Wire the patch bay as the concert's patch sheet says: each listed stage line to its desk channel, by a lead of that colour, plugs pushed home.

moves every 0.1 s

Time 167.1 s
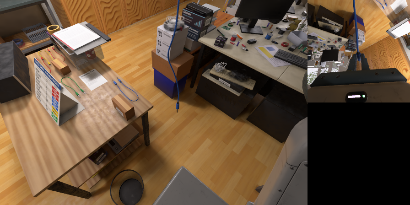C553 R517522380508571570401500511013e552527276 E542553

R499500500 B491501493
B495501496
B493501492
B485501486
B475501480
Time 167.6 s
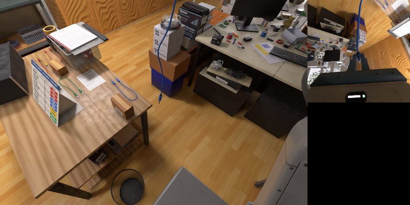C553 R516522380508571570401500511013e551527275 E542553

R499499498 B466501478
R499499498 B458501475
B451502470
B445502464
B440502460
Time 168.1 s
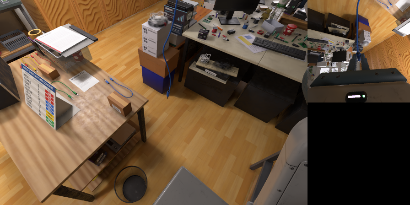C553 R516522380508571570401500511013e550527273 E542553

R500500500 B436503456
B432503452
B430503451
R500499499 B428503451
B428503449
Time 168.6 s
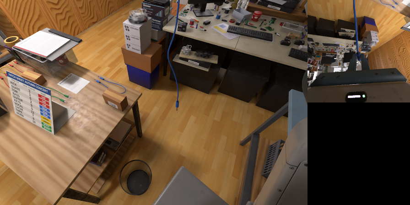C553 R517522381508571570401500511013e550527273 E542553

B428503449
B431503451
B434503453
B438503456
B442503459
